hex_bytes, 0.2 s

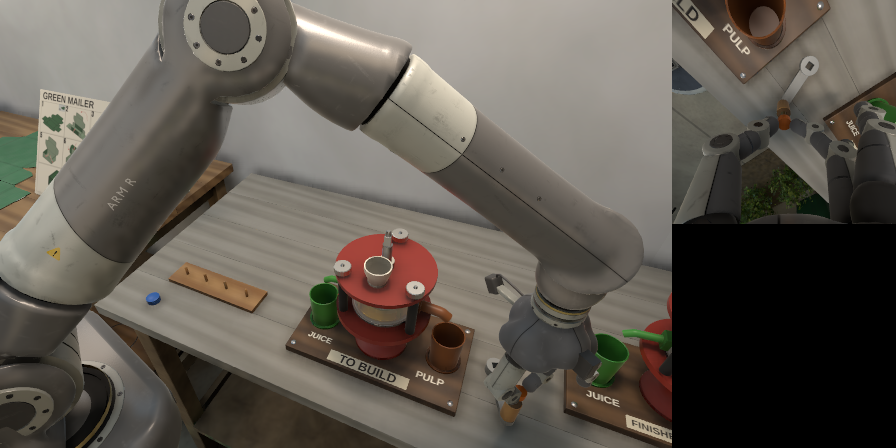R 260 558 317, 3 100 1, 91 -3 42, 14, tips 0 -19 176, 30 99 175, 0 18 178, -30 95 176. Base. Camera 658, -2 61 79, 100 3 0

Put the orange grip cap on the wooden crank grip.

809803820800800800FFF800800800800800800800800800800800800800800800
